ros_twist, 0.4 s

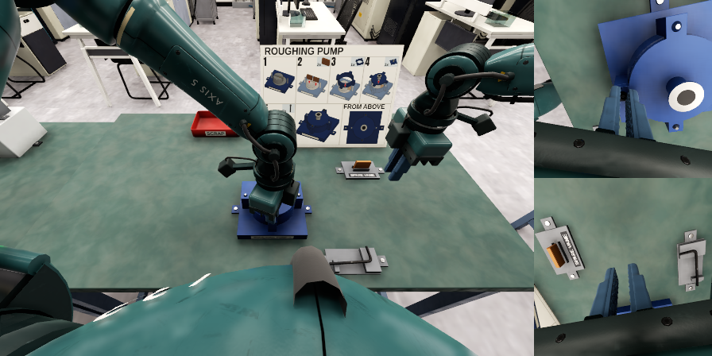R 465 -200 145, 0 0 -100, -99 -17 0, 14. L 354 44 79, -1 0 -100, 97 -24 -1, 9. Base. Head 10 49. Camera 106 13 487, 65 11 -75, 17 -99 0

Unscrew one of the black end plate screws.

right_twist: {linear: {x: 0.000, y: 0.000, z: 0.000}, angular: {x: 0.00, y: 0.00, z: 0.00}}
right_gripper: {position: 0.014}
left_twist: {linear: {x: 0.000, y: 0.000, z: 0.000}, angular: {x: -0.01, y: 0.01, z: -0.42}}
left_gripper: {position: 0.020}
cmd_vel: {linear: {x: 0.000, y: 0.000}, angular: {z: 0.000}}
head: {pan: 0.00, tilt: 0.00}
